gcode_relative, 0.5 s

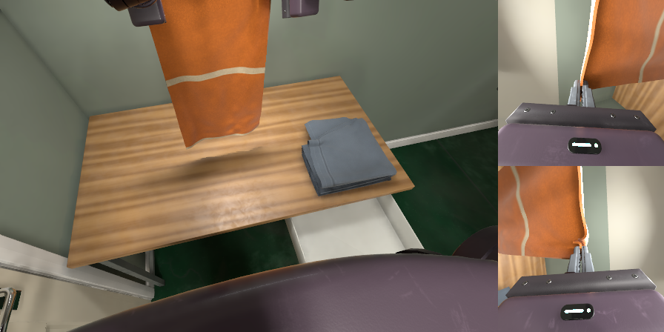R 653 -190 1360, 84 34 -41, 44 0 90, 3. L 653 32 1379, 90 1 -43, -43 0 -90, 3. Base. Head -14 57. Camera 124 -19 1575, 52 -13 -84, -25 -97 0

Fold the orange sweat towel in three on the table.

T1 G91 G1 X0.0 Y0.0 Z0.0 A0.0 B0.0 C0.0 S2.5
T2 G91 G1 X0.0 Y0.0 Z0.0 A0.0 B0.0 C0.0 S1.9
